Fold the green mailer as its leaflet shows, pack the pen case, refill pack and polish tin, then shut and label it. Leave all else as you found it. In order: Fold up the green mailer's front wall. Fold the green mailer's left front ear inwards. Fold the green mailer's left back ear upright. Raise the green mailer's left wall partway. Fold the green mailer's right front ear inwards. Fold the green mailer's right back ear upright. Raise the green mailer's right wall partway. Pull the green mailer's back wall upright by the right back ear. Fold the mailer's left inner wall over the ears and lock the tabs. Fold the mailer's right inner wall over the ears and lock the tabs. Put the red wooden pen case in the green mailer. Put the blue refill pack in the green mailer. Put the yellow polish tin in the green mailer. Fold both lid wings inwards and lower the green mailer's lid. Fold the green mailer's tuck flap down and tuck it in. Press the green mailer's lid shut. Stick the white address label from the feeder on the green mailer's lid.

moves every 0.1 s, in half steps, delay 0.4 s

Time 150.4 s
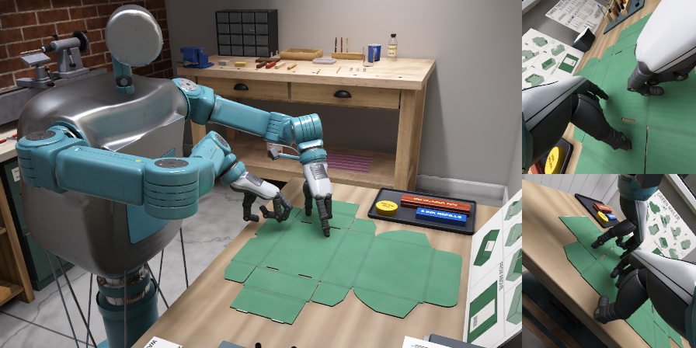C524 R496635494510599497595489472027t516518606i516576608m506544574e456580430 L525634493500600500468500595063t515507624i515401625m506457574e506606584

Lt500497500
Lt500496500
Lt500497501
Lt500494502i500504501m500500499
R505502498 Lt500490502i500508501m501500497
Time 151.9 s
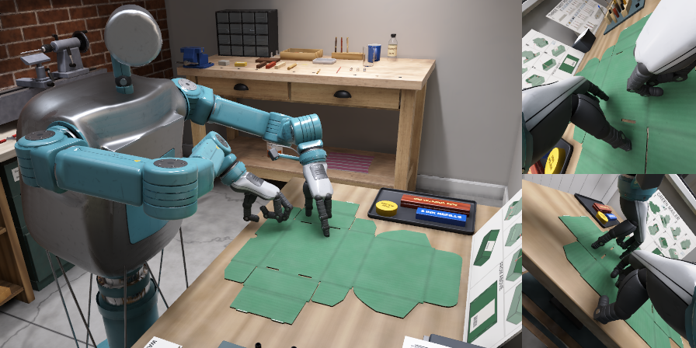C524 R496635494511599497595489472027t516518606i516576608m506544574e456580430 L525634492501600499468501595062t515507625i515403626m506457568e506606584

R521506489 Lt501494501i501503501m500499500
R514500491499500502500e500490496 Lt500495501i500502501m500500502
R512492492500502504500t500501500 Lt500496501i500501500m500500503
R511484494502502507500 Lt501497501m500500504
R513478494503500510500 Lt501494501i501503500m500500503
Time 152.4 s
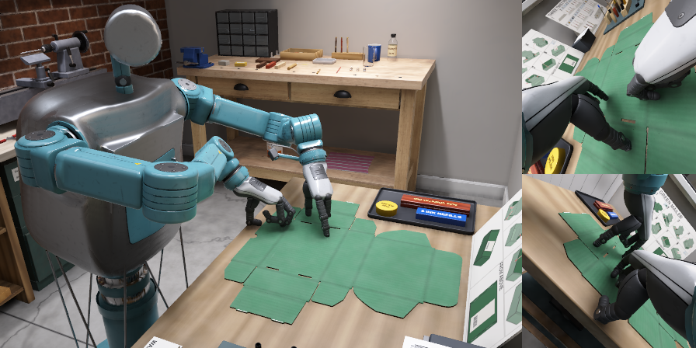C524 R498638493510599497596489472027t516517606i516576608m506544574e456582430 L525634493501600500468501595062t515507624i515403626m506456565e506606584

R516474493504500517500t499503498 Lt501495501m500500501
R519474490507500522500 Li501502501
R518478492508500524500 Lt500496501i500501501
R518480492508500524500 Lt500497501m500500501
R520484493505500519500t500499500 Li501500500m500500502
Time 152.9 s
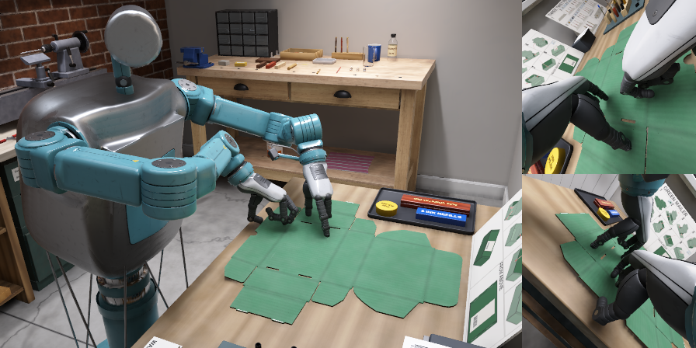C524 R499635493504600499596495472030t517515608i516576608m506544574e456579429 L525634493501600500468501595063t515507624i514402626m506456569e506607584

R514490497 Lt500494501i500503500
R484504509495500485500 Lt501489502i501507501m500500499
R454514514489498463500e497494497 Lt501486502i501510502m500500497
R446516483488490453500e482494469 Lt500489502i500508502
R450516446490482453500e462500433 Lt500491501i500506501m500500497
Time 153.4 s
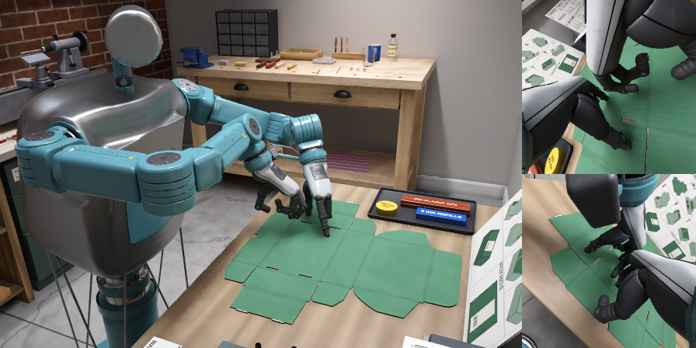C524 R502629491484599505595516472026t516518606i516576608m506544574e455577428 L525634492501600500468500595062t515507624i515403626m506456570e506607584

R454524420496478473500e438508411 Lt500493501i500505500m500500497
R462526421499478491500e425508406 Lt501491502i501506501
R478518451500486500500e448504441 Lt501492502i501505501m500499498
R494510483 Lt501493501i501503501
Lt501495501i501501500m500500501
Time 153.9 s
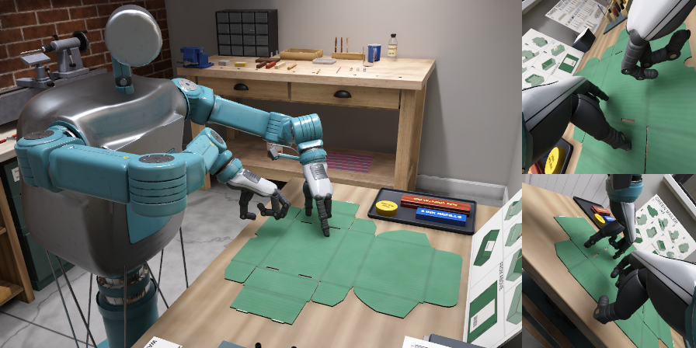C524 R493631487515599497597485479027t516518606i516576608m506544574e451576421 L525634493501600500468500595062t515506624i514403626m506456567e506607584

Lt500495501m500501503
R506500502 Lt500496501i500501500m500501504
R514500518501506503500 Lt500497501i500500501m500501504
R522502537500512506500 Lm500500503
R525504546502514507500 Li501499500m500500503
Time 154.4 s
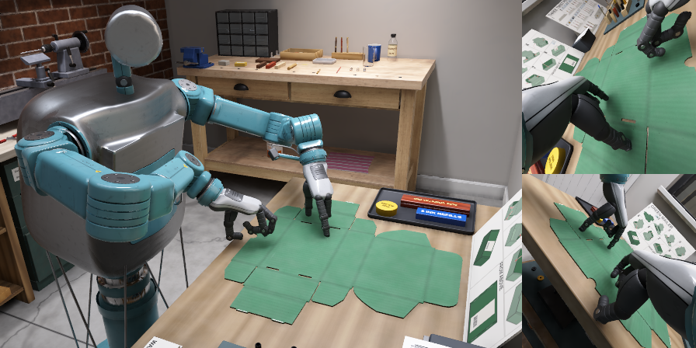C524 R487635476519598498598481490027t516518606i516576608m506544574e441577408 L525634493501600500468501595063t515507624i515403626m506455564e506607584

R526502549502512507500e544502558 Lt501495501i501501500
R526502549502512507500e541500561 Lt500491501i500506501m500500499
R525504546500514506500e536504557 Lt500490501m500500497
R520516538500510504500e525514546 Lt500491501
R516526525501506503500e516518532 Lt501493502i501504501m500500497
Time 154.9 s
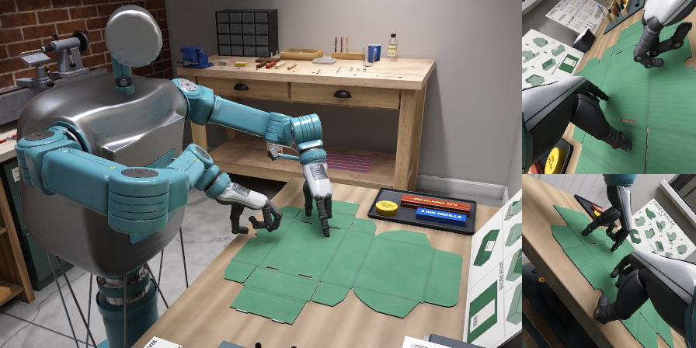C524 R491635483516599497597484482027t516518606i516576608m506544574e448578416 L525634493501600500468501595062t515507624i515403626m506456570e506607584

R516522508501504503500e507512516 Lt501495501i501503500
R519510496 Li501502500m500499500
R521508491 Lt501496501i501501500m500500502
R521506489 Lt500496501
R516500491500500500500 Lt500497501i500500501m500500503
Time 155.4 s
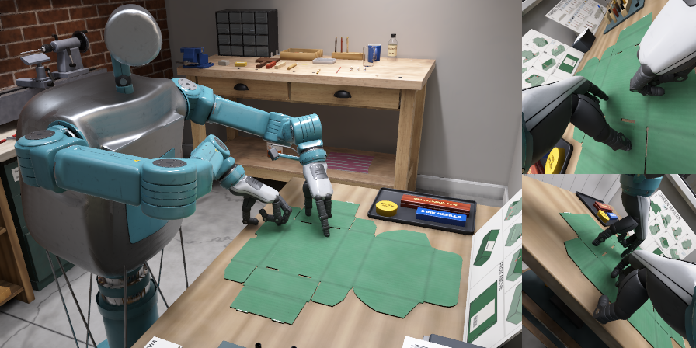C524 R496637494510599497596489473027t516518606i516576608m506544574e456580430 L525634493501600500468501595063t515507624i514403626m506456568e506606584

R512492492501500503500t500501500
R512484492502500507500 Li501500500m500500502
R514478492503500510500t499503499 Lt501496501i501502500m500500502
R516476491505500515500t498504498 Lt501492501i501506501m500501500
R519474490507500520500 Lt501491501m500500497
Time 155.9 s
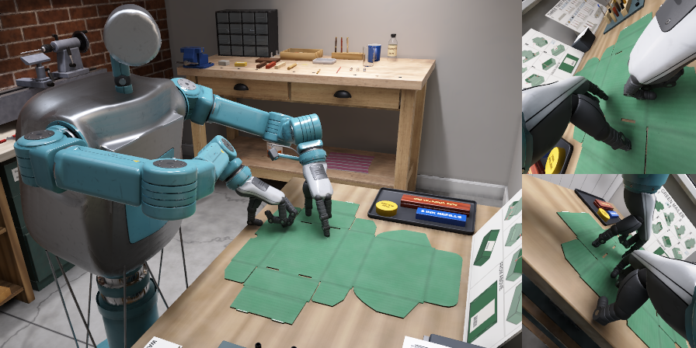C524 R499638493509600497596491472029t517515607i516576608m506544574e456580430 L525634493501600500468500595062t515506624i514402626m506456569e506606584

R521476491508500524500 Lt501493501i501505501
R520482493507500526500t500500499 Lt500494501i500503501m500500497
R518484492505500519500t501499500 Lt500495501i500502500m500500499
R512490496 Lt500496501i500501500
R484502507495500485500t500499500e500490500 Li501501500m500500502
